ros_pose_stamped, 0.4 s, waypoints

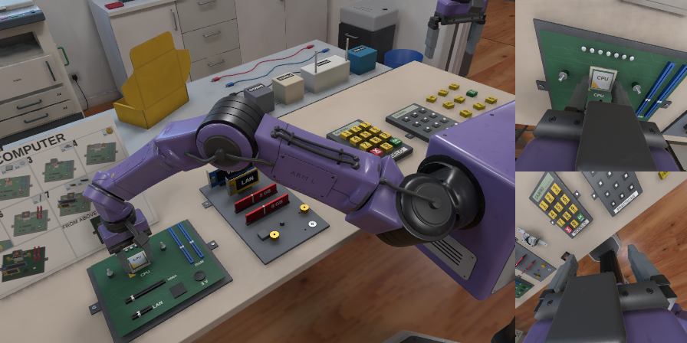R 421 -229 319, 0 0 -100, -39 -92 0, 94. L 455 644 26, -2 0 -100, 11 -99 0, 44. Base. Camera -204 612 718, 72 -32 -62, -46 -88 -8
right_pose: {position: {x: 0.4207, y: -0.2294, z: 0.3192}, orientation: {x: 0.980, y: -0.198, z: 0.001, w: 0.001}}
right_gripper: {position: 0.0940}
left_pose: {position: {x: 0.4553, y: 0.6437, z: 0.0261}, orientation: {x: 0.999, y: 0.053, z: -0.009, w: 0.000}}
left_gripper: {position: 0.0437}
base: {forward: 0.0000, left: 0.0000, turn_left: 0.000}

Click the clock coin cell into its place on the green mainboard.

right_pose: {position: {x: 0.4206, y: -0.2298, z: 0.3192}, orientation: {x: 0.980, y: -0.198, z: 0.001, w: 0.001}}
left_pose: {position: {x: 0.4453, y: 0.6019, z: 0.0592}, orientation: {x: 1.000, y: 0.014, z: -0.009, w: 0.000}}
